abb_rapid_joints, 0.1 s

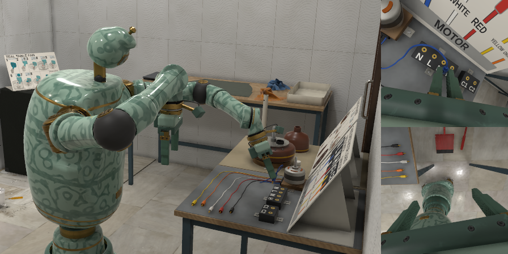R joints 122 47 -82 126 -108 124 -142, 373 -175 1075, 0 0 -100, 0 -100 0, 110. L joints 103 27 -98 80 96 -70 88, 670 114 921, 44 -17 -88, 13 -96 25, 10. Torso joints 257. Base. Camera 632 -1355 1519, -16 94 -29, 98 18 3
T_ROB_R: MoveAbsJ [121.8,47.0,-81.9,125.7,-108.2,124.5,-141.5], vmax, fine, tool0;
T_ROB_R: g_MoveTo 110.0;
T_ROB_L: MoveAbsJ [103.0,27.1,-98.4,79.6,96.0,-69.9,88.0], vmax, fine, tool0;
T_ROB_L: g_MoveTo 9.9;
Set_torso [256.7];
Set_base [0.0,0.0,0.0];

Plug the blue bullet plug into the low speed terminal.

T_ROB_L: MoveAbsJ [101.0,29.6,-99.9,84.1,80.0,-64.0,80.8], vmax, fine, tool0;
T_ROB_L: g_MoveTo 0.0;
Set_base [0.2,-0.1,0.0];
